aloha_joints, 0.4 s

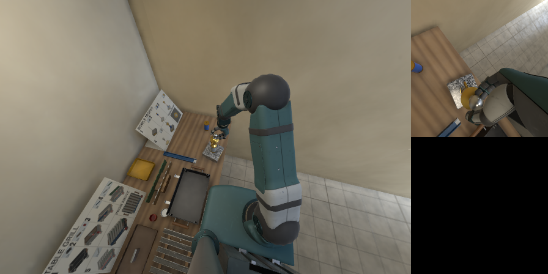R joints -27 42 108 30 107, 482 251 280, -11 59 -80, 14 -79 -60, 38, tips 15 21 125, 21 73 125, 4 73 125. Torso joints 869. Camera 6 190 1026, 51 13 -85, 26 -97 0
[-0.479, 0.727, 1.884, 0.529, 1.869, 0.39, 0.015, 0.021, 0.125, 0.021, 0.073, 0.125, 0.004, 0.073, 0.125, 0.869]

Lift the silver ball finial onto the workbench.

[-0.521, 0.706, 1.929, 0.511, 2.531, 0.39, 0.015, 0.020, 0.125, 0.021, 0.073, 0.125, 0.004, 0.073, 0.125, 0.869]
